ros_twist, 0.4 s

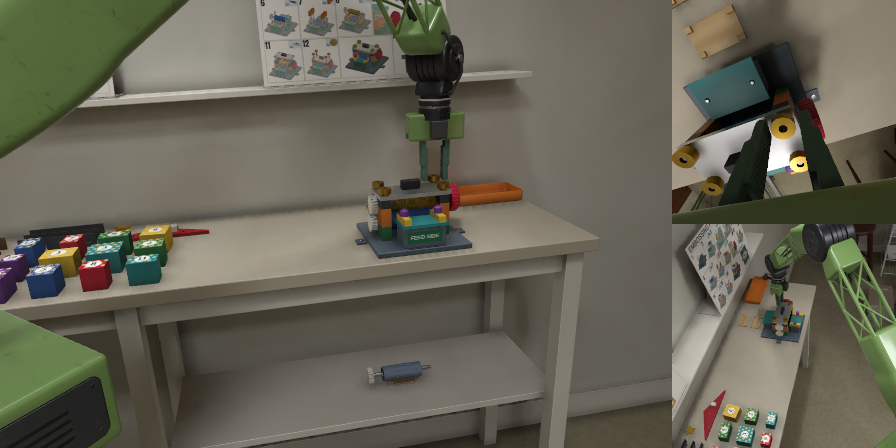R 980 -79 112, 0 0 -100, 59 -81 0, 31. Base. Camera -22 -498 382, 79 53 -32, 54 -84 -5

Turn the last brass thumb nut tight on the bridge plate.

twist: {linear: {x: 0.000, y: 0.000, z: 0.000}, angular: {x: 0.01, y: 0.00, z: 1.51}}
gripper: {position: 0.031}
cmd_vel: {linear: {x: 0.000, y: 0.000}, angular: {z: 0.000}}
